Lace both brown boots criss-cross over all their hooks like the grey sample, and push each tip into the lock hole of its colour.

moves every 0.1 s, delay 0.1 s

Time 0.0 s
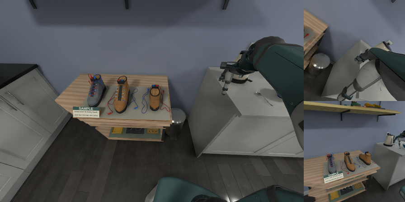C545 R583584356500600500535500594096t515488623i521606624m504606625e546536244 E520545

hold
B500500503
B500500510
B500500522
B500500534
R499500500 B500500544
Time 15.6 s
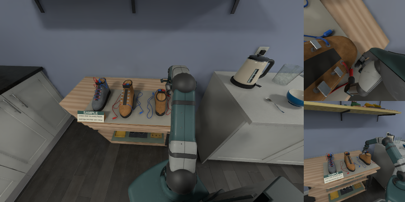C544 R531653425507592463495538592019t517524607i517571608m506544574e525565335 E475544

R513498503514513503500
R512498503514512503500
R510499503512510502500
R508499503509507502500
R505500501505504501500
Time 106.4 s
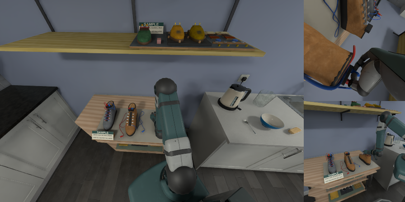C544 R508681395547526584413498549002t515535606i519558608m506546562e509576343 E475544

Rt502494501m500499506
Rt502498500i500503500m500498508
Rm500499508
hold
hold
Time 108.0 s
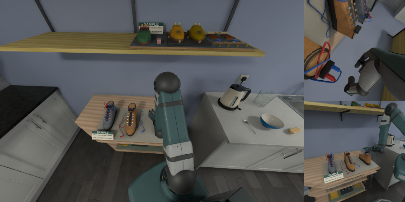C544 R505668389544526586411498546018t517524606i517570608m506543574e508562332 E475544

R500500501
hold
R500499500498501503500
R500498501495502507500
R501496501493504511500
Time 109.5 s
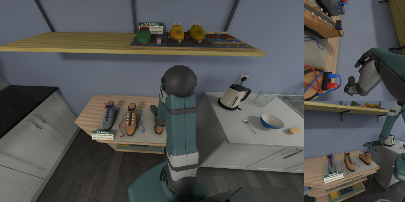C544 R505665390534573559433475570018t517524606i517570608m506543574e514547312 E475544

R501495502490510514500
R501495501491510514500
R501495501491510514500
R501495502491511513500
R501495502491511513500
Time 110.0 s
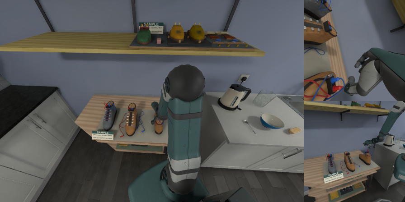C544 R505663390522589540453474584018t517524606i517570608m506543574e516544306 E475544

R500496501491511513500
R500496501491511512500
R501496501493510510500
R501497501495508507500
R501499500497504504500
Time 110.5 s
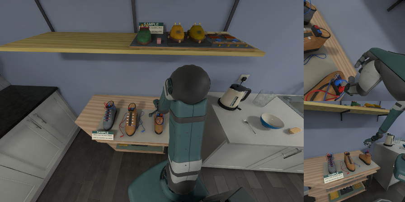C544 R505661390508597523476480595018t517524606i517570608m506543574e517542302 E475544

hold
hold
hold
B500500504
B500500512
B500500523
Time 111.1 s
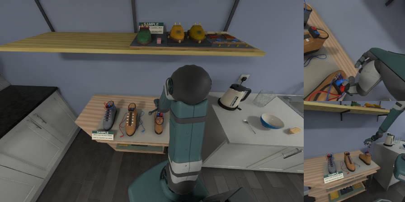C544 R505661390505598520480481596018t517524606i517570608m506543574e517542302 E475544

R499499500 B500500532
B500500540
R499500500 B500500548
B500500556
B500500563
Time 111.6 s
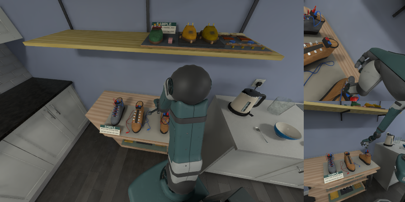C544 R504660390505598520480481596018t517524606i517570608m506543574e517542302 E475544

B500500569
B500500573
B500500578
R499500500 B500500582
B500500585
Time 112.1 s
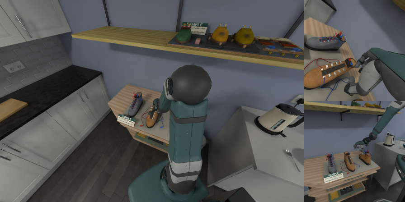C544 R504661390505598520480481596018t517524606i517570608m506543574e517542302 E475544

B500500585
B500500586
B500500586
B500500585
B500500582
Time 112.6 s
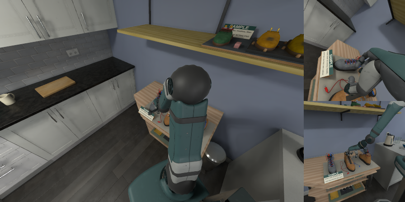C544 R504661390505598520480481596018t517524606i517570608m506543574e517542302 E475544

B500500578
B500500573
B500500568
B500500562
B500500555
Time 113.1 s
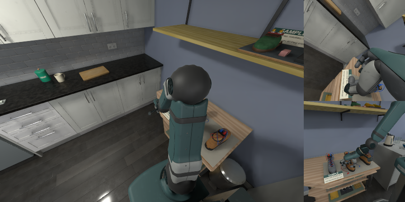C544 R504661390505598520480481596018t517524606i517570608m506543574e517542302 E475544

R501500500 B499500547
B499500539
B500500530
B501500521
R500500501 B500500512
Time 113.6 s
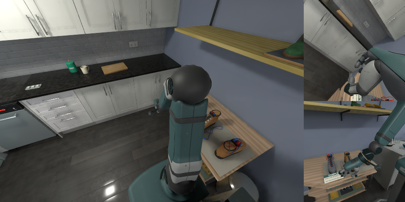C544 R504661390505598520480481596018t517524606i517570608m506543574e517542302 E475544

B503500504
B513500500
B528500499
B543500499
R499502503 B554500499
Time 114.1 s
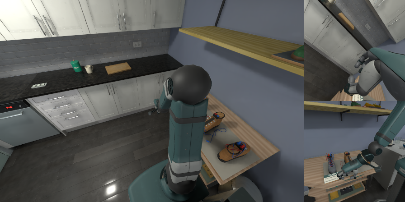C544 R504660390505598520480481596018t517524606i517570608m506543574e516542303 E475544

B560500499
B560500499
B555500499
B547500500
B534500500
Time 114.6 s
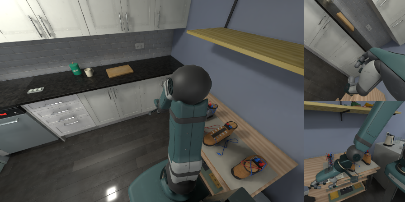C544 R505661389505598520480482596018t517524606i517570608m506543574e517542301 E475544

B518500500
B505500498
B500500492
B499500483
B500500473
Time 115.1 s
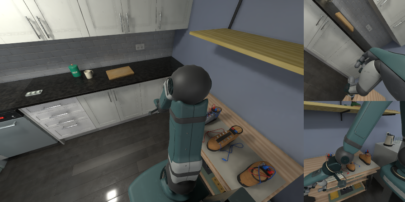C544 R505660390505598520480481596018t517524606i517570608m506543574e517542302 E475544

R500500501 B500500464
B500500456
R501500500 B500500448
B500500441
R501500501 B500500434
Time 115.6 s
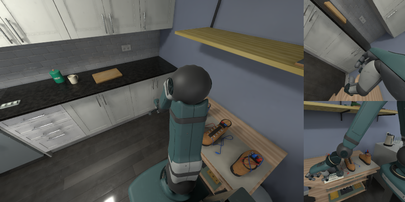C544 R505660390505598520480481596018t517524606i517570608m506543574e517542302 E475544

B500500429
B500500424
B500500420
R501500500 B500500417
B500500415
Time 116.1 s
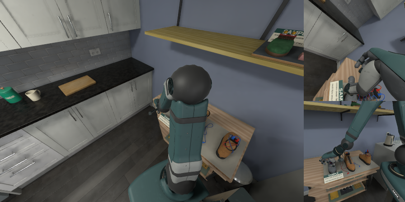C544 R505660390505598520480481596018t517524606i517570608m506543574e517542302 E475544

B500500414
B500500414
R500500500500500500500 B500500415
B500500416
B500500419
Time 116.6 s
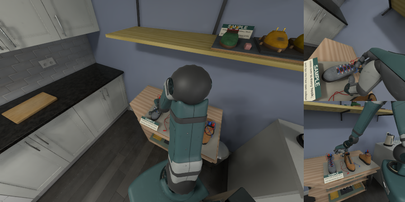C544 R505660390505598520481482596018t517524606i517570608m506543574e517542302 E475544

B500500423
B500500428
B500500433
B500500440
R500500500 B500500447
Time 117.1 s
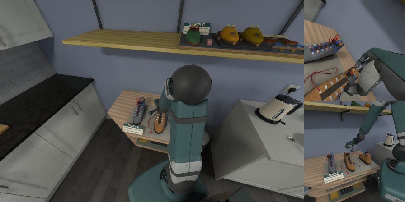C544 R505661390505598520481482596018t517524606i517570608m506543574e517542302 E475544

B500500455
B500500462
R500500500 B500500471
B500500480
R499500500 B500500490
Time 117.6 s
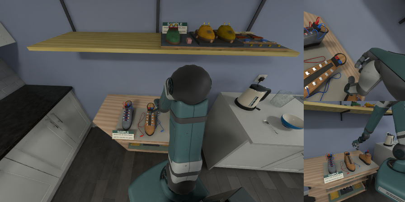C544 R505661390505598520480482596018t517524606i517570608m506543574e517542302 E475544

hold
hold
hold
R502510497499502502500 B500500500
R505521494499505504500
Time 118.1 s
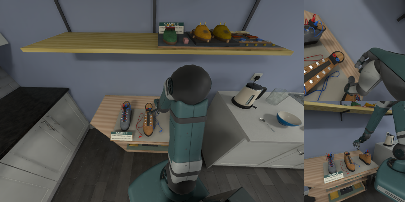C544 R505661390505598520481481596018t517524606i517570608m506543574e517542302 E475544

R508533491498507505500
R509540489496509506500
R510545487495510507500
R511547486496511508500
R511548486497511508500
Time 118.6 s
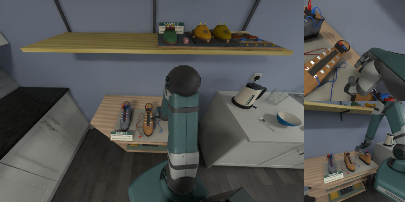C544 R509680384497599514497486599018t517524606i517570608m506543574e517548315 E475544

R511548486499511508500
R512548486500512508500
R512547485502512508500
R511545485505511508500
R511543486507510507500
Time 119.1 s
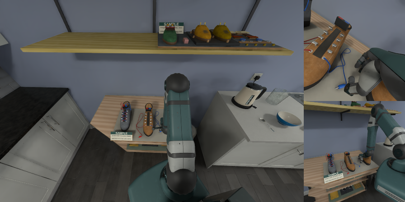C544 R513705377485598516519487597018t517524606i517570608m506543574e519567337 E475544

R509535488507509506500
R507526491506507505500
R504513495
R502505498502501501500
R500500500501500500500
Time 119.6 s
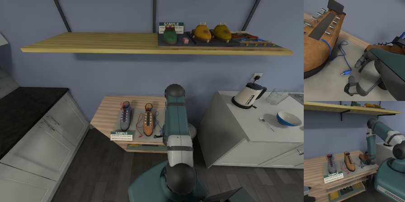C544 R517718372479594527532480593018t517524606i517570608m506543574e522589350 E475544

hold
hold
hold
R498502505500499500500
R495506511
R494510513500498500500
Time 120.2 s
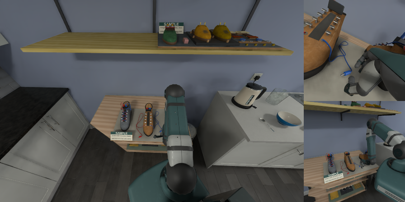C544 R516719374479594528531480593018t517524606i517570608m506543574e522589351 E475544

R494512512
R496513508500499500500
R497512504
R496508504500499500500
R493503508500498500500
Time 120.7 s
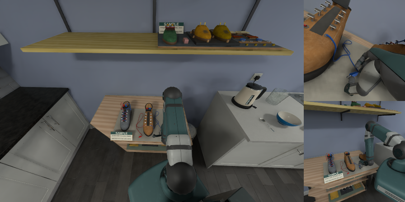C544 R514725378478594527529480594018t517524606i517570608m506543574e520595353 E475544

R492501512500498500500
R492500514500498500500
R495497512
R499493508500500500500
R505489501497503502500
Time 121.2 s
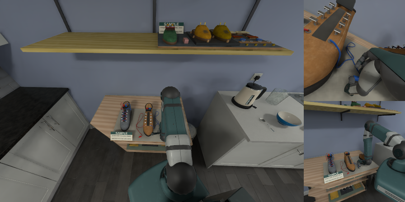C544 R510724384477594526526480594018t517524606i517570608m506543574e518594352 E475544

R511487494494507504500
R518489489493510506500
R522492487493512506500
R520495488493511505500
R516497490494508504500
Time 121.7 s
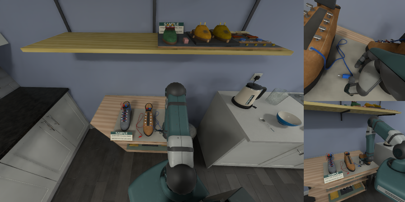C544 R517719379473594520541493591018t517524606i517570608m506543574e523585349 E475544

R509498495497505502500
hold
R501500500
hold
hold
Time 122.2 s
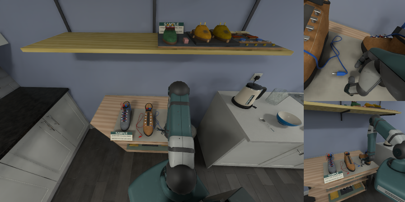C544 R521718378471594518547497588018t517524606i517570608m506543574e526583347 E475544

R498502501499497498500
R496503502499494496500
R493504503498491494500
R491504504498489492500
R490505505498487491500
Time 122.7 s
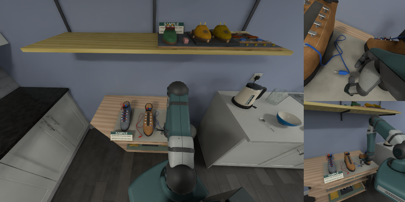C544 R519720378476596513538497592018t517524606i517570608m506543574e524583348 E475544

R490506505498486491500
R491508505497486491500
R492509504497487491500
R494509503498488492500
R496509501499490493500
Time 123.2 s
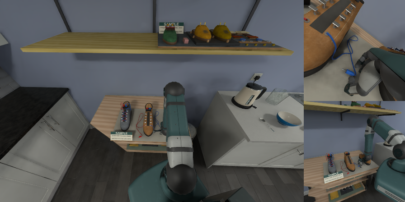C544 R515724380490599505514497599018t517524606i517570608m506543574e520584348 E475544

R498507500499492494500
R499505500499494496500
R500503500
hold
hold
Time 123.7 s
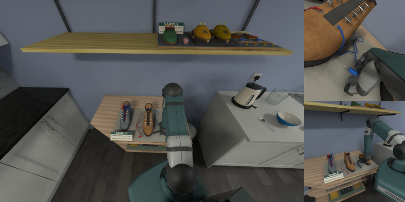C544 R515726381497600503503497600018t517524606i517570607m506543574e519586349 E475544

Rt500505500i500496500
hold
hold
Ri500501500
hold
Rt500497500i500500501
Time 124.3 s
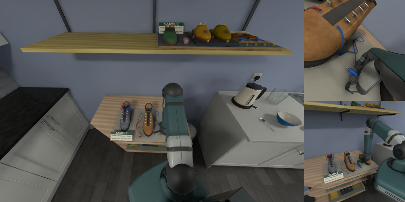C544 R515726381497600503503497600013t517528606i517569607m506543574e519586349 E475544

Rt500499500i500496500m500500499
Rt500503498i501493498m500500497
Rt501508497i502489497
Rt501509497i502489497m500500497
Rt500500502i500499502m500500503
Rt500498503i500499503m500500503
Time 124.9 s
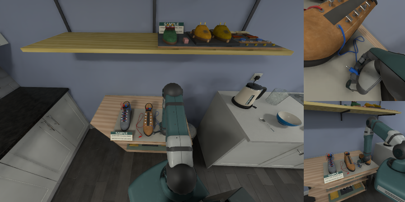C544 R515727380497600503503497600003t518534604i519561605m506543571e519587349 E475544

Rt500496502i500500502
Rt500502499i500494498m500500498
Rt501508496i502490495m500500497
Rm500500497
Rt501508497i502492497m500500497
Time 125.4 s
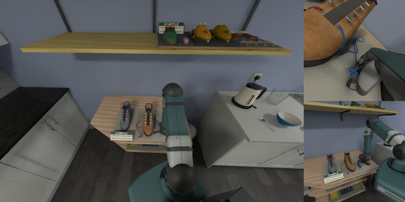C544 R515727380497600503503497600001t518535605i519557606m506543572e519587349 E475544

Rt501508497i501492497m500500497
Rm500500497
Rt501509496i501491496m500500497
Rm500500497
hold
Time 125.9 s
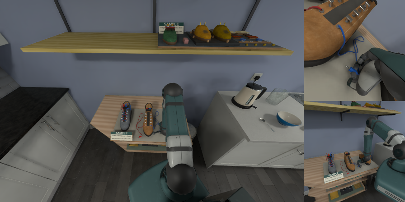C544 R515727380497600503503497600000t518536605i520557607m506543567e519587349 E475544

Ri500490495m500500497
hold
hold
Rm500501499
hold
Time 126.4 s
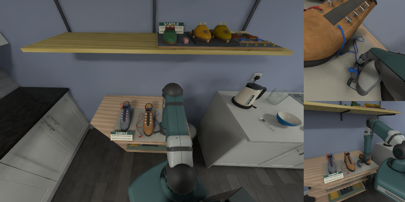C544 R515727380497600503503497600000t518536605i520556607m506543564e519587349 E475544

hold
R500501500500503502500
R500500500501506504500
R500500500502509507500
R501500500502511508500
R501500499502512510500
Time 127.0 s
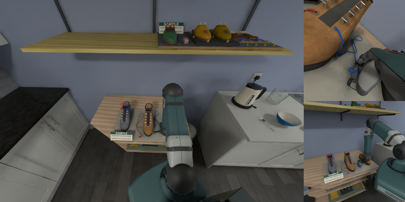C544 R514726380491600505511496599000t518536605i520556607m506544563e519587350 E475544

R500500499503513511500
R500500499503513511500
R501500500503513511500
R501501500503512511500
R500502499503511510500t501510496m500501500
